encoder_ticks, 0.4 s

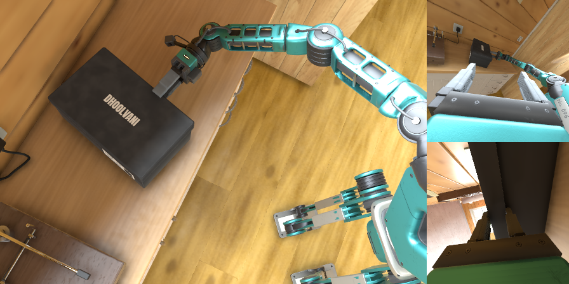R joints 37 65 -48 47 -8 59 -17, 558 -505 119, 80 58 -15, -13 -8 -99, 35. L joints 38 47 -7 131 -76 61 9, 374 101 394, 29 -94 -18, -88 -34 34, 94. Torso joints 191. Camera 630 -66 1120, -17 -27 -95, -96 24 10
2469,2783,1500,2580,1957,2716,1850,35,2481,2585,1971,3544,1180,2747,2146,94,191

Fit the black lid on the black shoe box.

2467,2755,1504,2540,1957,2736,1825,0,2481,2585,1971,3544,1180,2747,2146,94,192
